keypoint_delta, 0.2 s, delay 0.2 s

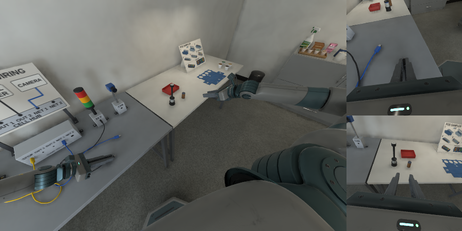R 224 463 621, -51 57 64, 78 0 62, 34. L -367 662 278, 56 61 56, 71 0 -71, 10. Base. Head -26 47. Camera 680, 0 73 68, 100 0 0

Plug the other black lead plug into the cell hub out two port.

R500500500 L477448499478501523490500505 B500500500
